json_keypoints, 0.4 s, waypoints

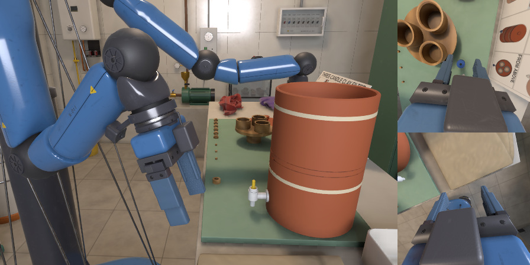R 427 -302 988, 34 -6 -94, -9 -100 3, 75. L 643 384 930, -14 35 -93, 99 5 -13, 48. Base. Camera 515 -649 1223, -19 92 -33, 98 19 -1
{"right": {"points": [385.7, -295.0, 1100.8, 430.8, -254.4, 986.9, 422.4, -349.2, 989.5]}, "left": {"points": [659.4, 342.1, 1041.1, 676.2, 386.1, 925.7, 609.1, 382.7, 934.5]}, "base": [0.0, 0.0, 0.000]}

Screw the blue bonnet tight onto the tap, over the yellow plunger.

{"right": {"points": [385.4, -294.6, 1101.1, 430.6, -254.0, 987.2, 422.2, -348.8, 989.8]}, "left": {"points": [634.7, 318.8, 984.2, 660.9, 368.3, 872.8, 593.9, 358.6, 873.3]}, "base": [0.1, 0.1, 0.000]}
